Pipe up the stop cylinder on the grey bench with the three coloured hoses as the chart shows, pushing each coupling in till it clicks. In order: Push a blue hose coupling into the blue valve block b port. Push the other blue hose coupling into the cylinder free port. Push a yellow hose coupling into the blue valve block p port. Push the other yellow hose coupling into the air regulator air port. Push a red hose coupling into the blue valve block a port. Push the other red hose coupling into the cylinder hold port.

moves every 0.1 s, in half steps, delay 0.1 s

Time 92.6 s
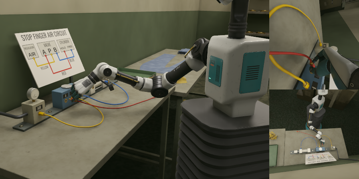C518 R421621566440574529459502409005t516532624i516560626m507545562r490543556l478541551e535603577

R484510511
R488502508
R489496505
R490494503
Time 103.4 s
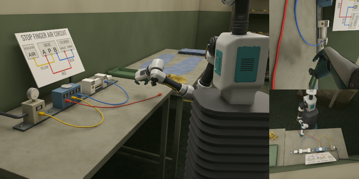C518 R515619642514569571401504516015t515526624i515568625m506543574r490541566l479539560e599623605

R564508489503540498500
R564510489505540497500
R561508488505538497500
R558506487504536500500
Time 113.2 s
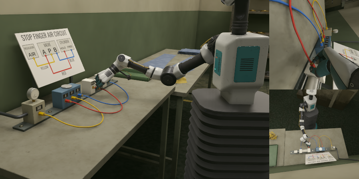C518 R443624630440575529459502409005t515533624i516560625m506545563r490543556l478541551e553596611

R494496501
R496494500
R496494500t500510497i501492497
Rt500512497i502490497
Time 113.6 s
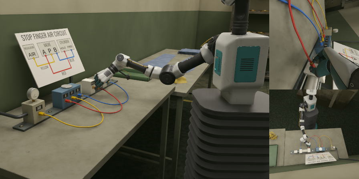C518 R442624631440575529460502409005t516533624i516560625m506545563r490543556l478541551e551594610

Rt499513496i502488496
Rt499515495i502487496
Rt499516494i502485494
Rt499517494i502484494
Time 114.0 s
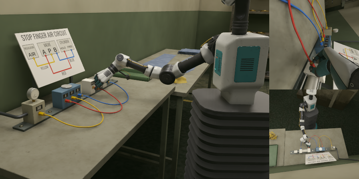C518 R442624631440575529459502409004t517534624i516560625m506545563r490543556l478541551e551594610

R498494501
R499492503i503484494
R498492504
R496494505
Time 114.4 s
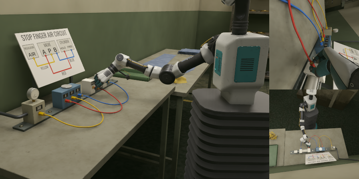C518 R442624631440575528460502409004t517534624i516559625m506545563r490543556l478541551e551593610

R496494505
R497494502
R498494501
hold
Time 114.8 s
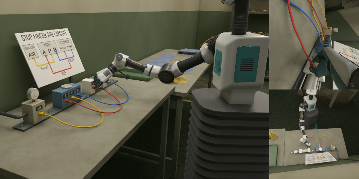C518 R441624632440575528460502409004t516534624i516559625m506545563r490543556l478541551e550592610

hold
Rt500521492i503480492
Rt502533484i505469484m500500501r500500501
R498494501t503537481i506465480
R497494502t503538480i506464479r500501500
R495494503500498500500m500500499
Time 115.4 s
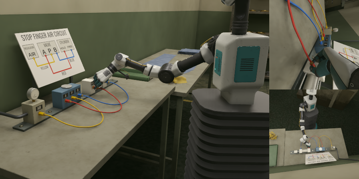C518 R441624632440575528460502409002t516535623i517559625m506545563r490542557l478541551e550592610

R494494506500496500500
R490492506502500499500
R490494506501504497500
R487494506500506500500
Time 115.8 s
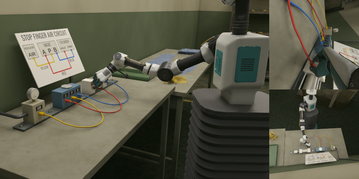C518 R440624632441576528461503408002t517535623i517559625m507545562r490543556l478541551e548589610

R486496508502506503500
R489496509504502507500
R487496510504498507500
R485496514
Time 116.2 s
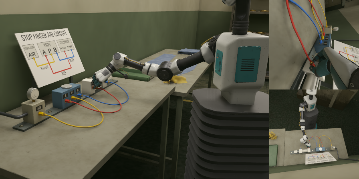C518 R439624633440575529459503409002t517535623i517559625m507545562r490543556l478541551e547589609

R482494513500500500500t503536480
hold
hold
hold
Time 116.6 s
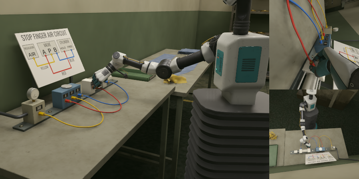C518 R439623633441576527461502408002t519536623i517559625m507545562r490543556l478541551e545586609

R495496503
R505496497
R507496496
hold
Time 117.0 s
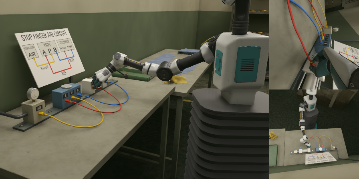C518 R439624633440575528460503408002t517536623i517559625m507545562r490543556l478541551e547588610

hold
Rt503528487i505471485
Rt501510497i501489497
Rt500499500i500501500
Rt500497500i500503500
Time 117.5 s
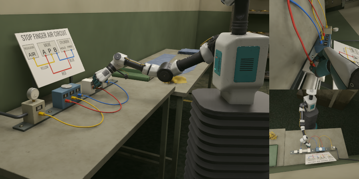C518 R439624633440575528460503408003t517534624i516560625m507545562r490543556l478541551e548590610

Rt500496500i500505500
Rt499494500i500506500m500499505r500498503l500500503
Ri499505500m500499506r500499503l500499503
Rt498497501i499501500m500500506r500498506l501498506
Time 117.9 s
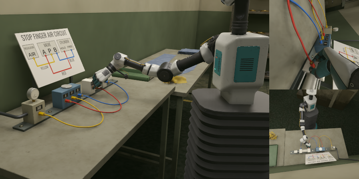C518 R439623633440575529460503409011t517529624i516566625m507544565r490542558l478541552e548590610

R503494498t499498501i499501500m500500506r500499503
R510476494m500500502l500500503
R520456490m500500502r500500502l500500502
R538442481m500500502l500500502
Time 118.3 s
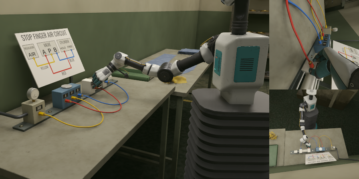C518 R440621632440575529460503409015t515526625i515568625m507544571r490541562l478540557e549590610

R555436475
R566436470m500500502r500500502
R564442470m500500502
R551456476
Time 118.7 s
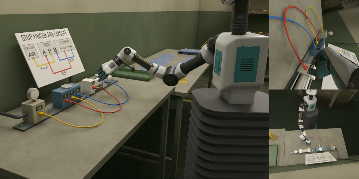C518 R451609628440574529459503409015t515526625i515568625m507544573r490541564l478540559e557597614

R534468483r500499501
R520480490
hold
hold
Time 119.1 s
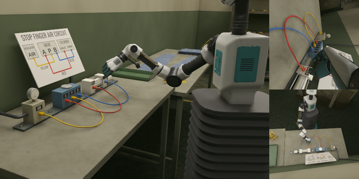C518 R457604625440575529460503409015t515526625i515568625m507544574r490540566l478540559e562599618

hold
R503494498
hold
hold
hold
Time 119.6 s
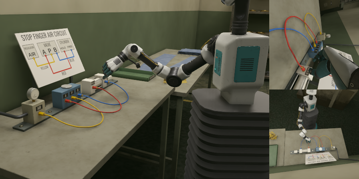C518 R457603625440575529460503409015t515526625i515568625m507544574r490540566l478540559e563599618

hold
hold
hold
hold
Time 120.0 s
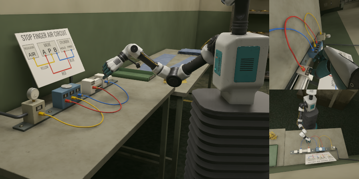C518 R457604625440575529460503409015t515526625i515568625m507544574r490540566l478540559e563599618

hold
hold
hold
hold
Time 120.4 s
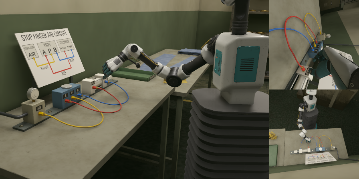C518 R457603625440575529460503409015t515526625i515568625m507544574r490540566l478540559e563599618

done
